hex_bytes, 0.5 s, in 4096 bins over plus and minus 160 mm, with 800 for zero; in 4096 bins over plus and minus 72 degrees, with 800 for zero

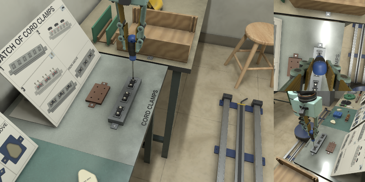R -16 515 738, 1 100 0, 95 -1 -31, 32. Camera 726, 0 71 70, 100 0 0

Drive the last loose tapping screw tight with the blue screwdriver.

8117D18037FA800CE4FFF
